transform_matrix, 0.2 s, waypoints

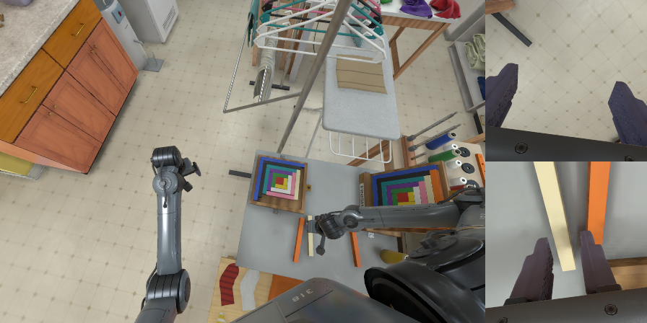R 105 -324 956, 0 -1 -100, 50 87 -1, 30. L 501 99 1128, 0 0 -100, 0 100 0, 94. Base. Camera 211 -23 1864, 33 -15 -93, -41 -91 0
right matrix: -0.866 0.500 -0.002 0.105 0.500 0.866 -0.007 -0.324 -0.002 -0.007 -1.000 0.956; gripper: 0.030
left matrix: -1.000 0.000 -0.001 0.501 0.000 1.000 -0.001 0.099 0.001 -0.001 -1.000 1.128; gripper: 0.094
base: 0.000 0.000 0.000

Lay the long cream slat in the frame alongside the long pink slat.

right matrix: -0.871 0.492 -0.002 0.081 0.492 0.871 -0.006 -0.318 -0.001 -0.006 -1.000 0.954
left matrix: -1.000 0.000 0.000 0.502 0.000 1.000 0.000 0.100 0.000 0.000 -1.000 1.129
base: 0.000 0.000 0.001
